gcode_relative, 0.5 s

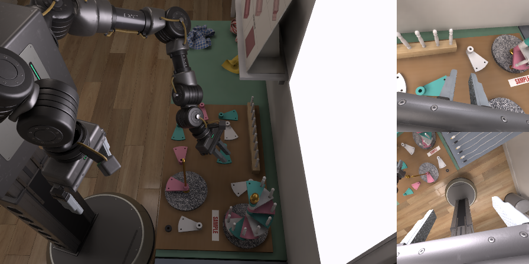R 368 -118 575, 0 0 -100, 0 -100 0, 110. L 560 282 111, 66 -9 -74, -13 -99 1, 24. Base. Camera 651 -323 1140, -17 54 -82, 96 29 -1

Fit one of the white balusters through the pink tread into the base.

T2 G91 G1 X83.6 Y25.5 Z-5.5 A0.2 B-0.2 C13.4 S24.4
